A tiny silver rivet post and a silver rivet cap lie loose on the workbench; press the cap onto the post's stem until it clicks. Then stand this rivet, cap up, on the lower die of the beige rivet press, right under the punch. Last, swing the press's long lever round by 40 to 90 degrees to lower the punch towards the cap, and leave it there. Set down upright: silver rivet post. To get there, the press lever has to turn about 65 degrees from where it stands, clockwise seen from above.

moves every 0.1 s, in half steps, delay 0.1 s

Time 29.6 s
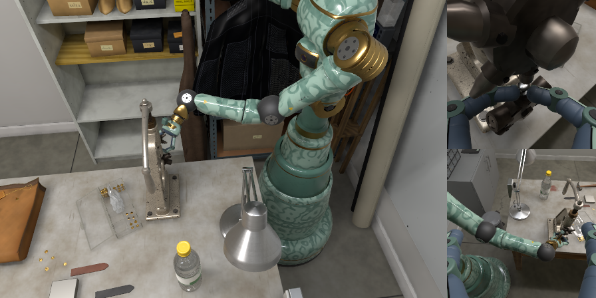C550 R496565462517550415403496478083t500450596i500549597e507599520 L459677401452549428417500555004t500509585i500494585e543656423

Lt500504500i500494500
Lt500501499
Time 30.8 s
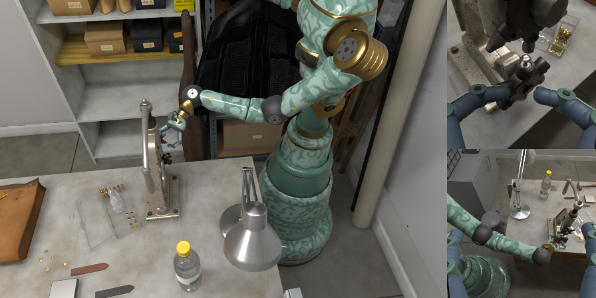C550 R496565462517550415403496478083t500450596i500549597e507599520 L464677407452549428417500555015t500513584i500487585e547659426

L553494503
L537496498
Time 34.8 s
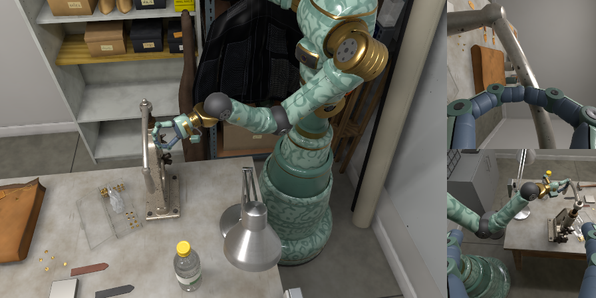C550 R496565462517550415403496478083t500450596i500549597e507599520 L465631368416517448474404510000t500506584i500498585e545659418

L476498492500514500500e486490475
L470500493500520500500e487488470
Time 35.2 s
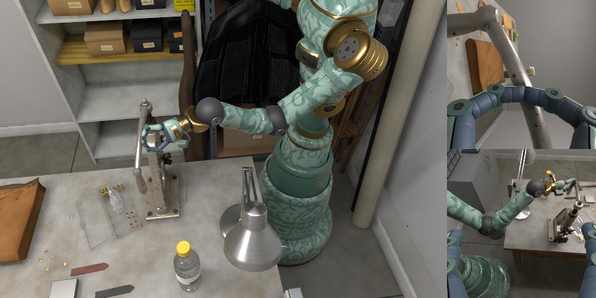C550 R496565462517550415403496478083t500450596i500549597e507599520 L459632366411517458475404513000t500506584i500498585e543657412

L461502505500528500500t500491494
L461500508500528500500i500513489
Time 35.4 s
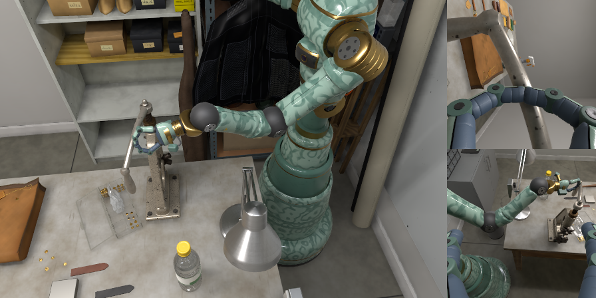C550 R496565462517550415403496478083t500450596i500549597e507599520 L454632367407517467477404516000t500505583i500499584e541655407

L462500511500528500500t500491494i500515488
L462500517500528500500t500488492i500517485
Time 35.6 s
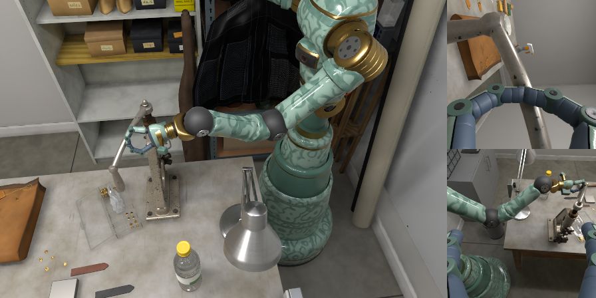C550 R496565462517550415403496478083t500450596i500549597e507599520 L449632368404517477479404518000t500505583i500498584e540653403

L466502519500526500500t500488491i500518484
L469502521500526500500t500491494i500514489
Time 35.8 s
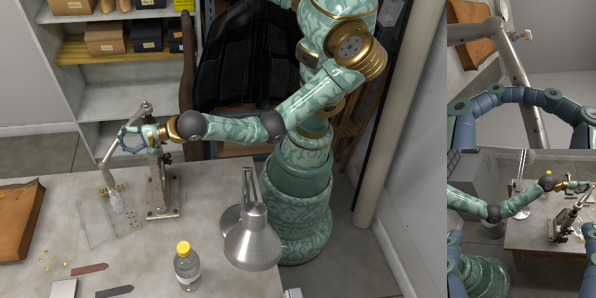C550 R496565462517550415403496478083t500450596i500549597e507599520 L445633370402517487480404520000t500505584i500498585e539650400

L470500523500526500500
L476500522500524500500i500514488
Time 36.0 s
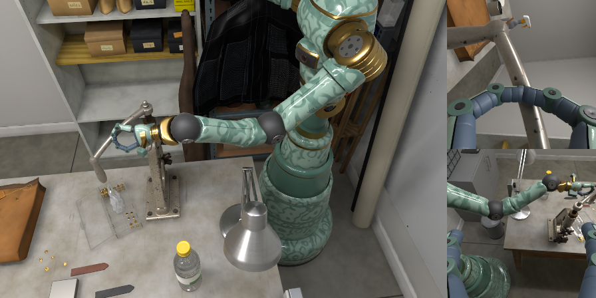C550 R496565462517550415403496478083t500450596i500549597e507599520 L442633372402517495482404522000t500504584i500498585e538649398

L483500520500518500500
L489500514499512502500
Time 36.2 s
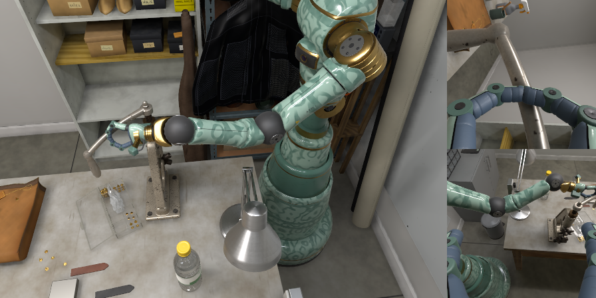C550 R496565462517550415403496478083t500450596i500549597e507599520 L438633375402517506484404523000t500505584i500498585e536645395

L494498511499508502500
L498498506500506500500
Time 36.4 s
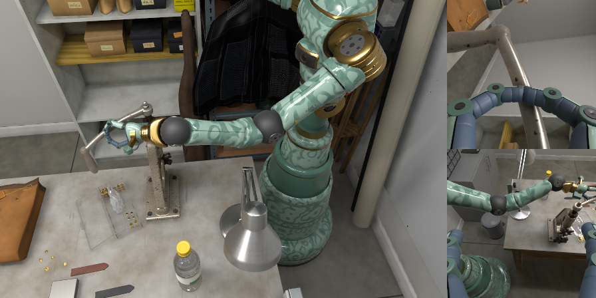C550 R496565462517550415403496478083t500450596i500549597e507599520 L437633376402517509486404525000t500504584i500498585e535644395

hold
hold
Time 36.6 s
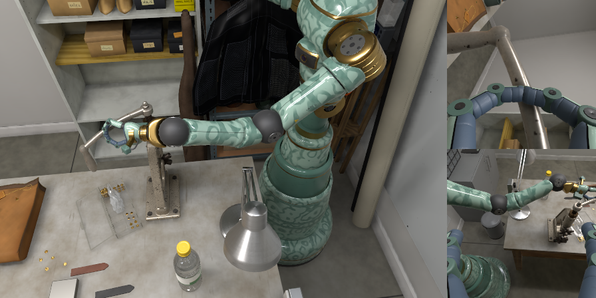C550 R496565462517550415403496478083t500450596i500549597e507599520 L437634377402517511486404525000t500504584i500498585e535644395

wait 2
L503498502
hold
L503498502
hold
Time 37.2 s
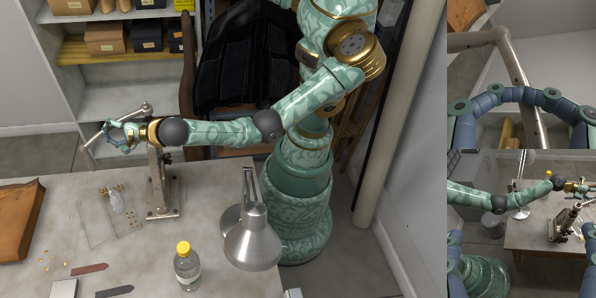C550 R496565462517550415403496478083t500450596i500549597e507599520 L436634377402517511486404525000t500504584i500498585e535644395

hold
L523494502t500494495i500511490
L545490504t500503500i500498497
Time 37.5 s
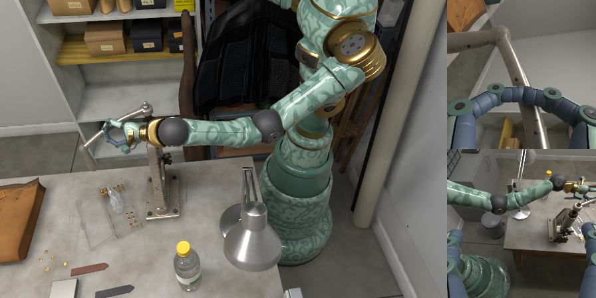C550 R496565462517550415403496478083t500450596i500549597e507599520 L437633377402517511486404525000t500505584i500498585e535644395

L561486506t500516501i500482500e535540497
L567482511t500521501i500477500
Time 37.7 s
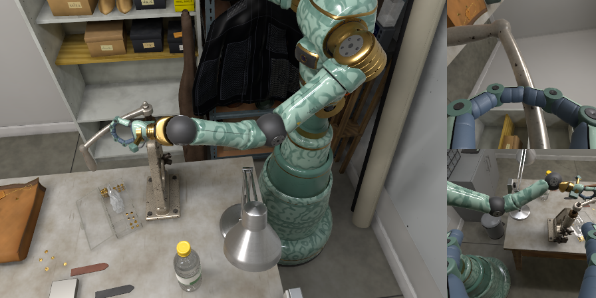C550 R496565462517550415403496478083t500450596i500549597e507599520 L444632378402517511486404525002t500509584i500495584e540650395

L559484512
L544488508i500488500
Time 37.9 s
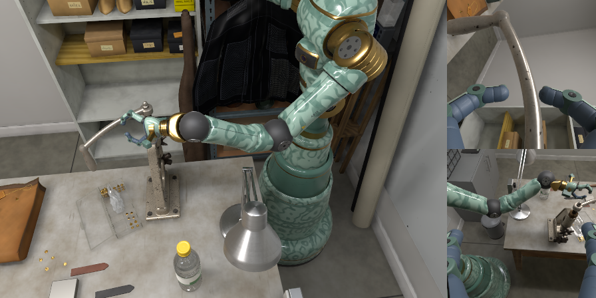C550 R496565462517550415403496478083t500450596i500549597e507599520 L450631379402517511486404525026t500520585i500483585e542653395

L524492505
hold
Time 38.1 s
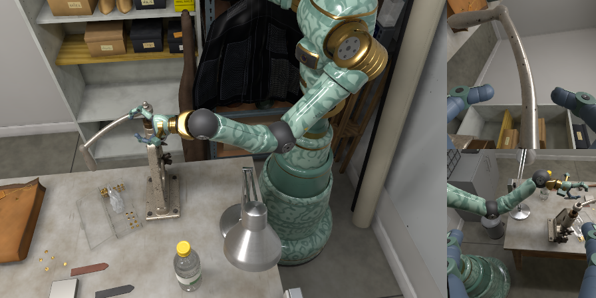C550 R496565462517550415403496478083t500450596i500549597e507599520 L454629379402517511486404525039t500526584i500476585e545656395

hold
hold
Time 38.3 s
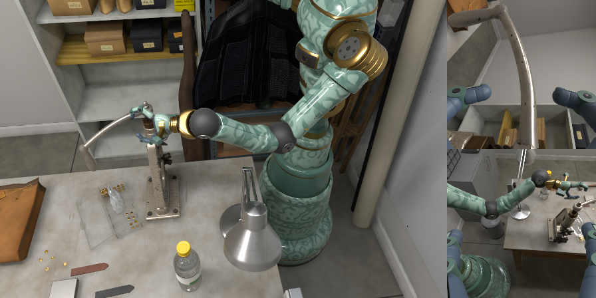C550 R496565462517550415403496478083t500450596i500549597e507599520 L453630380402517511486404525040t500526584i500475585e545656395

hold
hold
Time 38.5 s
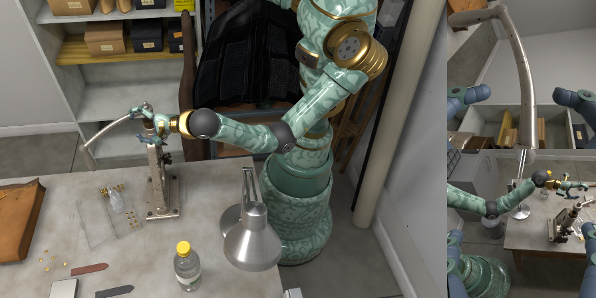C550 R496565462517550415403496478083t500450596i500549597e507599520 L453629380402517511486404525040t500526584i500475585e545655395

hold
hold
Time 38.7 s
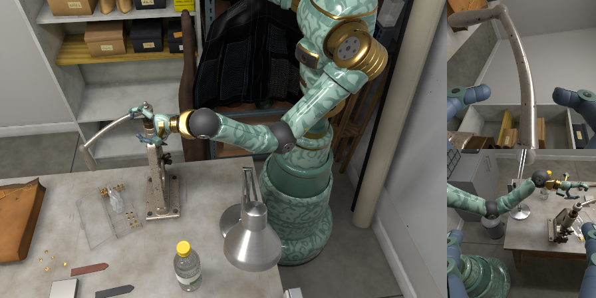C550 R496565462517550415403496478083t500450596i500549597e507599520 L453629380402517511486404525040t500526584i500475585e545655395

hold
hold
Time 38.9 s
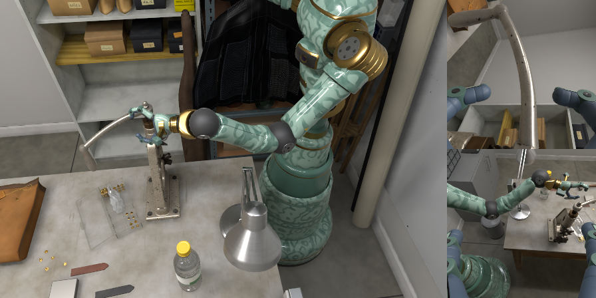C550 R496565462517550415403496478083t500450596i500549597e507599520 L453629380402517511486404525040t500526584i500475585e545655395

hold
hold
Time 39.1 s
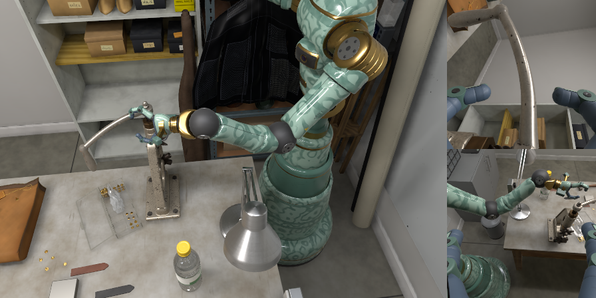C550 R496565462517550415403496478083t500450596i500549597e507599520 L453629380402517511486404525040t500526584i500475585e545655395

done
